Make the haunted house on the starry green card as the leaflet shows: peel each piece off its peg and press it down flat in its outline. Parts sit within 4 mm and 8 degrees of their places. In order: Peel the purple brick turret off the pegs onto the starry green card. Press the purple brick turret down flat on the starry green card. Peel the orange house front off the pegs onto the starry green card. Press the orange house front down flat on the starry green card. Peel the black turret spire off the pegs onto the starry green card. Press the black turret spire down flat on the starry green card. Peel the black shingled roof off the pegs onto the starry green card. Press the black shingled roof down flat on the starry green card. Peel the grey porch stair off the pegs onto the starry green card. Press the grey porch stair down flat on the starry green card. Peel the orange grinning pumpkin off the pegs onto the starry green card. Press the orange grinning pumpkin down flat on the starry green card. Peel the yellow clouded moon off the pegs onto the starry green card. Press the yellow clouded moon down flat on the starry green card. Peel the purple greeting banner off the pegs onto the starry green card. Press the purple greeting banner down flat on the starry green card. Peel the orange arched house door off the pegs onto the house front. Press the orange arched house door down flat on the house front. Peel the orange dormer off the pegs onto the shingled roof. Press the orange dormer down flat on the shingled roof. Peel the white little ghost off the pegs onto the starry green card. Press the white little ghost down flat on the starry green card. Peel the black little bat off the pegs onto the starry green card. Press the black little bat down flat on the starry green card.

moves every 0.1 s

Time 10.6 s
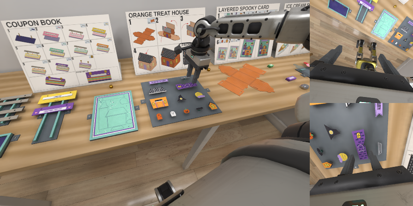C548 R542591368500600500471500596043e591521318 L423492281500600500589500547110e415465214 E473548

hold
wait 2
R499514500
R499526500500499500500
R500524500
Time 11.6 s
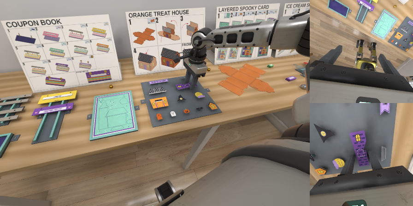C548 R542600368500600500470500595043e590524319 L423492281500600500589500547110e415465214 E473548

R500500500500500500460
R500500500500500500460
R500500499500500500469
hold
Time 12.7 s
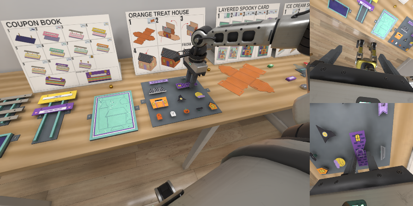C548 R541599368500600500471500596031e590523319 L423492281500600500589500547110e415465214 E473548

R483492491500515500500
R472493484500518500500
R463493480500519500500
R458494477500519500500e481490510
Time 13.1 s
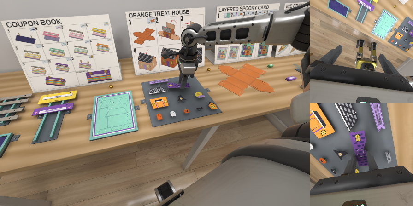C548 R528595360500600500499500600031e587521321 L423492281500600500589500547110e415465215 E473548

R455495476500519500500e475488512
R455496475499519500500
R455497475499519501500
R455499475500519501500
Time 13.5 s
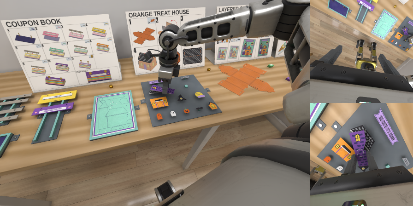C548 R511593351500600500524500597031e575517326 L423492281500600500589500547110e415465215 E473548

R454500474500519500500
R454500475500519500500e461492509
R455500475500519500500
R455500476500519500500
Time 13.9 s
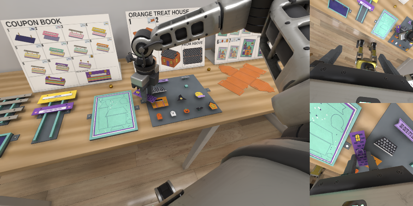C548 R489593338500600500553500585031e558514330 L423492281500600500589500547110e415465215 E473548

R454501475500519501500
R454502475500519501500
R455502475500519500500
R455503475500519500500
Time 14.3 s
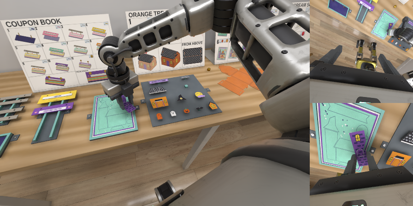C548 R469594327501600500575500566031e539514330 L423492281500600500589500547110e415465215 E473548

R455503475500519501500e455499491
R459504478500519501500
R465504481500519500500
R474505485500519500500
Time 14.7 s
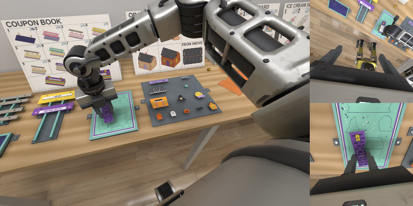C548 R452596318501600500591500542031e521515326 L423492281500600500589500547110e415465215 E473548

R483504491500518501500
R492502496500511501500
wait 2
R500500500
hold
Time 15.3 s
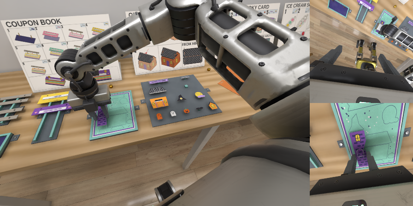C548 R449597316500600500595500530031e516516324 L423492281500600500589500547110e415465215 E473548

hold
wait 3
R499506500
R498511499
R498511499
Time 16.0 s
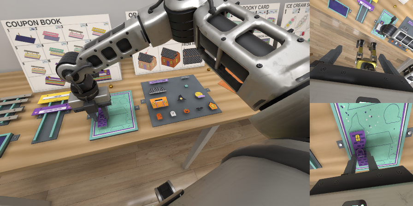C548 R449599316500600500595500530031e516517324 L423492281500600500589500547110e415465215 E473548

R499508500
R500505500
R500503500500500500510
R500501500500500500505
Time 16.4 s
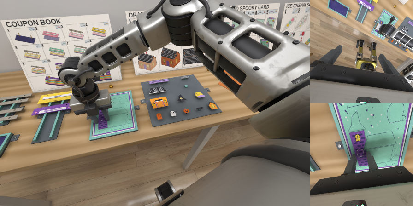C548 R449601316500600500595500530032e515519324 L423492281500600500589500547110e415465215 E473548

hold
hold
R500499500
R500496500
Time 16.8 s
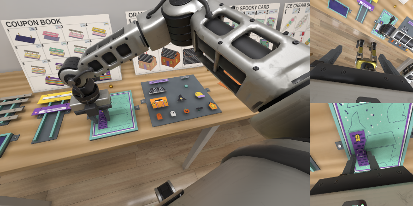C548 R449601316500600500595500530036e515519324 L423492281500600500589500547110e415465215 E473548

R500494500
R499494502
R498496504
hold
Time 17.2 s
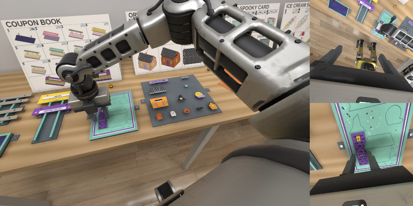C548 R448599317500600500595500530036e515518324 L423492281500600500589500547110e415465215 E473548

hold
hold
R500500500500500500465
hold
hold
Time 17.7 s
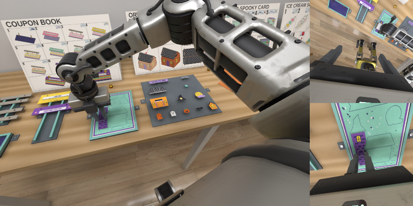C548 R448599317500600500595500530019e515518324 L423492281500600500589500547110e415465215 E473548

hold
R500502500
R500505500
R500507500
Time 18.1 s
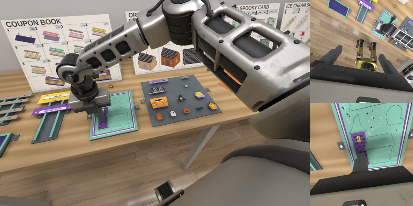C548 R448600317500600500595500530000e515518324 L423492281500600500589500547110e415465215 E473548

R500506500
R500504500
hold
hold
R500499500
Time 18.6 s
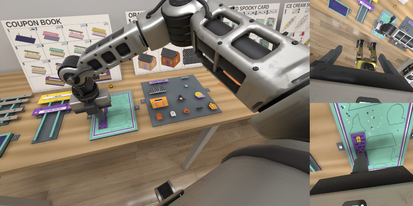C548 R448601317500600500595500530000e515519324 L423492281500600500589500547110e415465215 E473548

R501494500500499500500
R504491502500493500500
R509491504500485500540
R516491506500482500540
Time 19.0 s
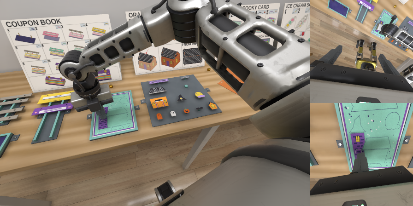C548 R450598318500600500591500541000e517517325 L423492281500600500589500547110e415465215 E473548

R522491508500482500540
R525492509500482500536
R527494510500482500500
R527494511500482500500
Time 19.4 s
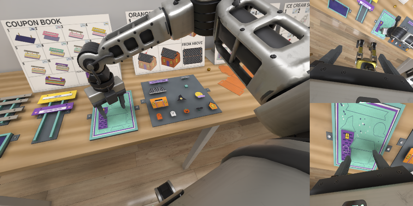C548 R462594322499600500575500566066e528515328 L423492281500600500589500547110e415465215 E473548

R528495511500481499500
R528496510500481499500
R528498510500482500500
R528498510500482500500
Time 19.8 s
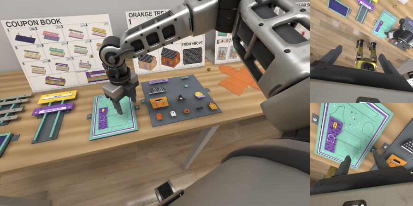C548 R474593327499600500553500585066e541514330 L423492281500600500589500547110e415465215 E473548

R528498510500482500500e528498501
R528499511500482499500e527496499
R528499511500482499500
R528500510500482500500
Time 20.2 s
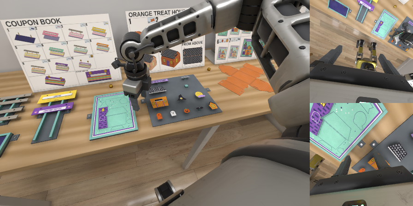C548 R486592331500600500528500596066e553513330 L423492281500600500588500547110e415465215 E473548

R529500511500482500500
R529501511500482499500
R528502510500482499500
R525503509500482500500
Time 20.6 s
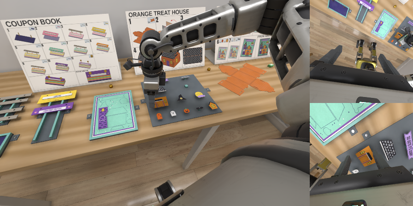C548 R498592336500600500502500600066e565515329 L423492281500600500589500547110e415465215 E473548

R522503508500482500500
R516504506500482500500
R510504504500483500500
R505502502500489499500
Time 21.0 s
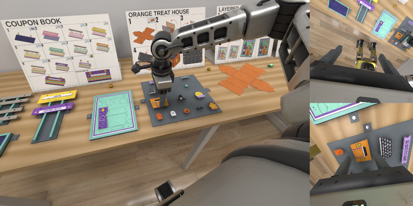C548 R504594338500600500476500597066e572517327 L423492281500600500589500547110e415465215 E473548

hold
hold
hold
hold
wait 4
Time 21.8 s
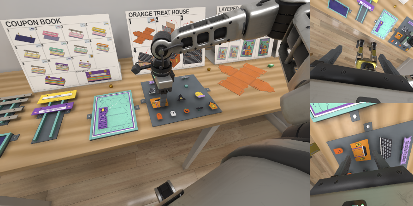C548 R505594339500600500475500597066e572517327 L423492281500600500589500547110e415465215 E473548

R499507500
R498514500e497501502
R499514500
R500509500
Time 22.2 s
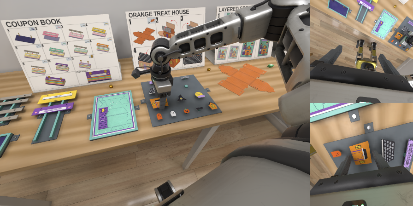C548 R504599338500600500475500597066e571518328 L423492281500600500589500546110e415465215 E473548

R500505500
R500502500
R500501500
R500500500500499501460
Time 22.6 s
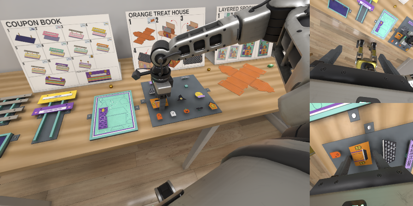C548 R504600338500600500475500597066e570519328 L423492281500600500589500547110e415465215 E473548

R500500500500499501460
R500500500500500500460
R500500500500500499490
R500499500500500500490
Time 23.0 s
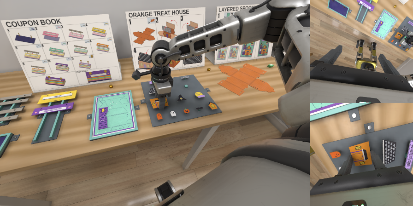C548 R504600338500600500474500597053e571519328 L423492281500600500589500547110e415465215 E473548

R500496500500500500490
R499493499
R493490496
R485489493
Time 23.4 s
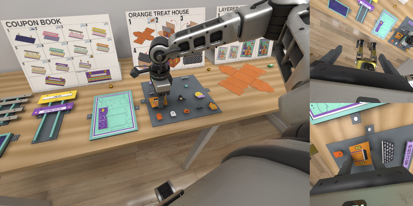C548 R502596337500600500474500597053e570518328 L423492281500600500589500547110e415465215 E473548

R474489487
R464491482
R458494479
R456497478e455494504
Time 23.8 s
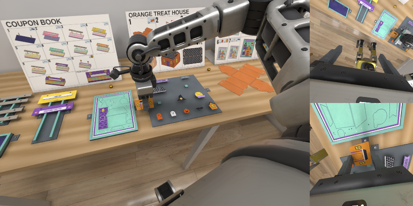C548 R486593329501600500474500597053e557516330 L423492281500600500589500547110e415465215 E473548

R455500477
R456502477
R460505479
R465506482
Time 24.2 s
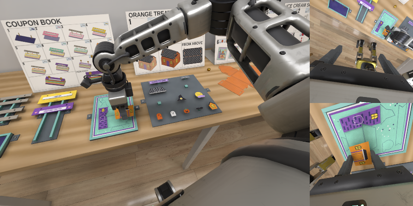C548 R468594320501600500474500597053e537515330 L423492281500600500589500547110e415465215 E473548

R474507487
R483506492500500501500
R492504497
R498501499
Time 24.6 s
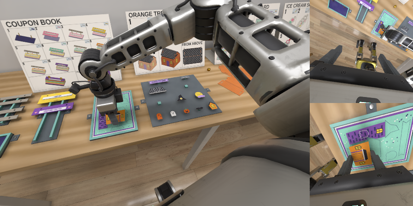C548 R462597317500600500475500597053e529518329 L423492281500600500589500547110e415465215 E473548

hold
hold
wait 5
R501506501
R501511501
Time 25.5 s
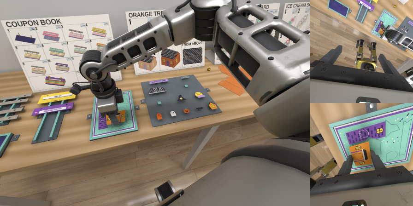C548 R462598317500600500475500597053e529518329 L423492281500600500589500547110e415465215 E473548

R501512500
R500509500
R500505500
R500502500500500500510
